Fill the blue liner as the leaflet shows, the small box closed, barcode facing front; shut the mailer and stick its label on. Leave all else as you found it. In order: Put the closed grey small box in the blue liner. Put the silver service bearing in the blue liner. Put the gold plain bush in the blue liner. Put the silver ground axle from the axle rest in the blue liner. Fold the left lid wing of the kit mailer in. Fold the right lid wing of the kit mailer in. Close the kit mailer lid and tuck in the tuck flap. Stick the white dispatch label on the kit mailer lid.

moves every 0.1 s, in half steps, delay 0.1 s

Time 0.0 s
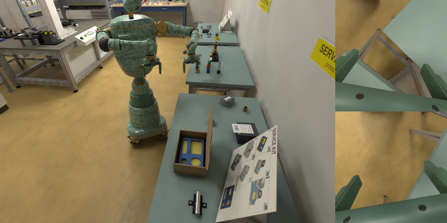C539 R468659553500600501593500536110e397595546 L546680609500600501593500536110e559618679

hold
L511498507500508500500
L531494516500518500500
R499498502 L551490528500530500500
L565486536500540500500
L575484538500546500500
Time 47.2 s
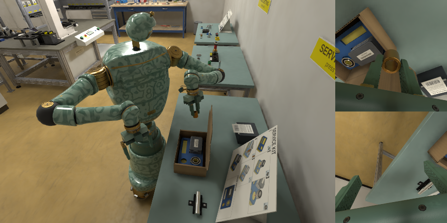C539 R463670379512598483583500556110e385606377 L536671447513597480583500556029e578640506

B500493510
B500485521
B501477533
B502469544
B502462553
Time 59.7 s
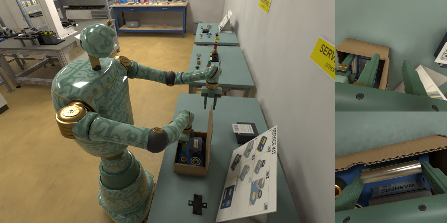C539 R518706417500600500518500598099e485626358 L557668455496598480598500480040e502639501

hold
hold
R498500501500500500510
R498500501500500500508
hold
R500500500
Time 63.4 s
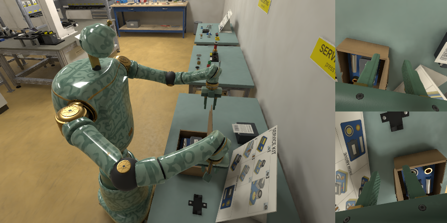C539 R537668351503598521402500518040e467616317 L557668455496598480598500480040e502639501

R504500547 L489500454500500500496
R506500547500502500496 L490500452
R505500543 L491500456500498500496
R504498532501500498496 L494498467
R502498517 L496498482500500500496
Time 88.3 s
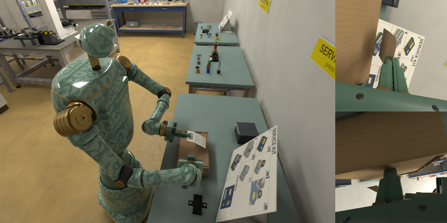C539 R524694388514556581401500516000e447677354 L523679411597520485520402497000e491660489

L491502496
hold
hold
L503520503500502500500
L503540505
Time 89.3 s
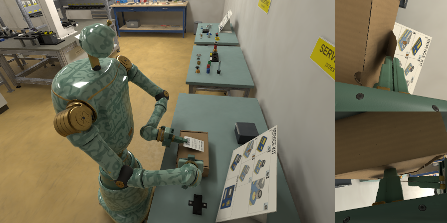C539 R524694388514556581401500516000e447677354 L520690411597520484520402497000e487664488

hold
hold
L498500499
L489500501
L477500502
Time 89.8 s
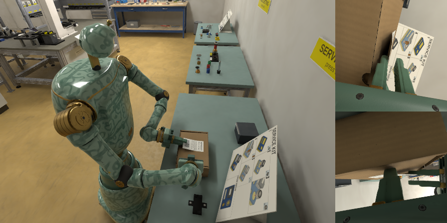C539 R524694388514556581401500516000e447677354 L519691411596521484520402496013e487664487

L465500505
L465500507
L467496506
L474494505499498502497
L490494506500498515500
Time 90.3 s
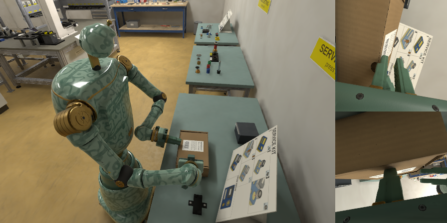C539 R524694388514556581401500516000e447677354 L511691412596521484521402496011e483668488

R498504499 L508494508505500528497e515488514
R501492502 L519492513508500541500e524478519
R505478505 L523490514508500550495
R517474521 L527490513508500550500
R532484537 L537492508506502541500
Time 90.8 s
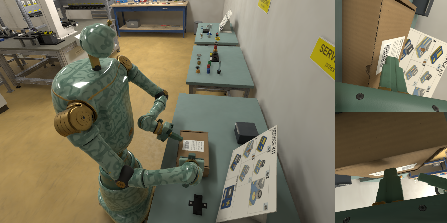C539 R525692389514557581401500517000e447676353 L514689415584552486551414492000e485666492

R543492549 L565500498504500526500
R547496550 L590506489
R545498549 L595508484e539452494
R540498546 L585508485e531458492
R527504532 L560512491e519474492
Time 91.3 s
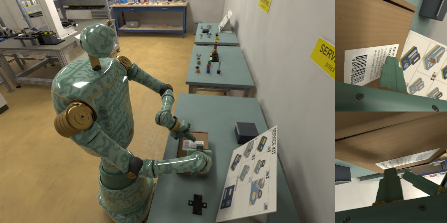C539 R536690401513557581401500516000e457671360 L534690413575565488564424489000e493656492

R514512516 L535516495
R505520503 L518522496
R502520501 L509522498
R499514502 L502516501
hold
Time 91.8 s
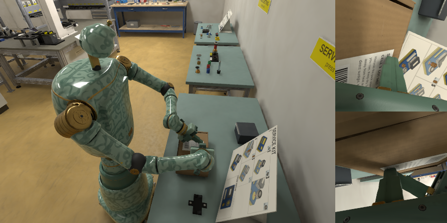C539 R539694405513557581401500516000e460669364 L542694412576564488563423490000e496653491

hold
hold
R499496498 L498500499
R492490500 L493490502
R463488507e467526506 L463490507
R435496512e444542508 L435496512
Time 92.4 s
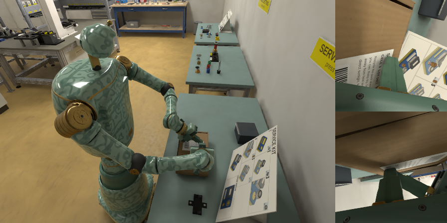C539 R539693405513557581401500516000e460670364 L541693412576564488563423490000e496653491

R446506508 L446506508
R479514503 L479514503
R500516500 L499516498
hold
R498498499 L500498500
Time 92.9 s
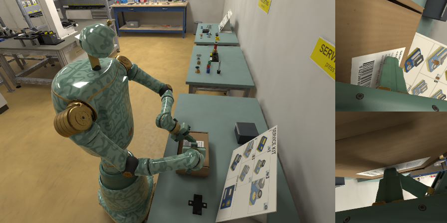C539 R530694406514557581401500517000e451676365 L532694414576564488563423490000e493657493

R494490500 L494490500
R464488505 L464490505
R435496512 L435496512e480522507
R446508510 L446506508
R478514505 L479514503
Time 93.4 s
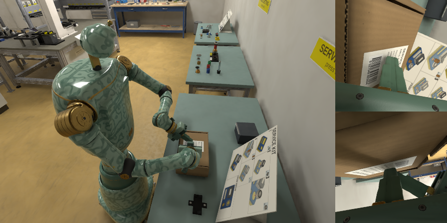C539 R523693407514557581401500517000e446679364 L525693415575564487564424490000e490660494

R498514499 L500516500
R502508499 L502508501
R500508500 L502508501
hold
hold
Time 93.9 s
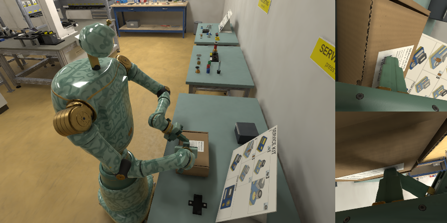C539 R520694408514556581401501516000e443680365 L523694415576564487563423490000e489661494

R499484498 L501484502
R498460493498500501513e509496488 L502462507501500502512
R492442475 L506448524500500500500
R484446452500500500520 L508452548500500500530
R478450428 L516458572e508472572
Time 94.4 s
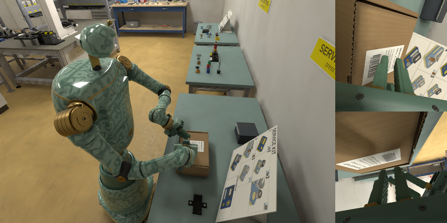C539 R519686404514557581401500517027e444680361 L524687419575564487564423489026e490660496

R474454410500500500520 L522464591500500500520e505462590
R472454404 L523466599e498456601
R469454405500498500518 L521468599501500498519e490452601
R471456405 L522468597
R474458410502498501509e483468425 L520470590500500500508
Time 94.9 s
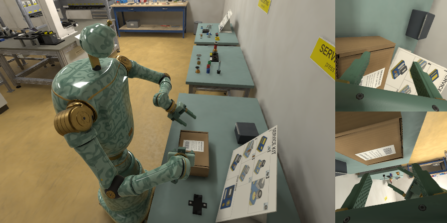C539 R512674381514558580401501517071e441676341 L529678442576564487563423489072e490650519

R478466428e486474443 L516474572
R485476448e488480460 L511482553
R493488471 L505492526
L502496509
R498500499
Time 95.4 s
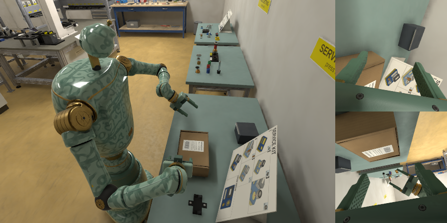C539 R508668367514557581401500517080e437669327 L532673456575564487563423489080e485640536

hold
L500500500
hold
hold
hold
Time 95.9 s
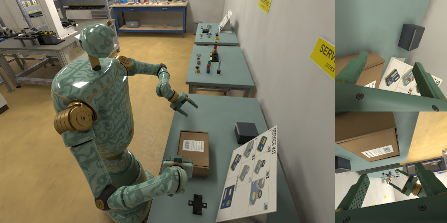C539 R508668367514557581401500516080e437669327 L532673457575564487563423489080e485640536

hold
hold
hold
hold
hold
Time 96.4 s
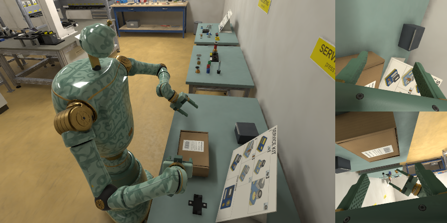C539 R508668367514557581401500516080e437669327 L532673457575564487563423489080e485640536

done
